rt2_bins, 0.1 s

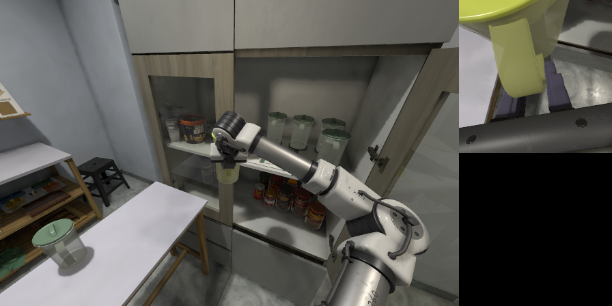R 747 151 1145, 54 15 -83, 26 -97 -1, 22. Base. Head 14 29. Camera 258 23 1471, 85 22 -48, 25 -97 0

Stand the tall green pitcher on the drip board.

0 140 115 133 128 130 121 255 128 128 128 128 128
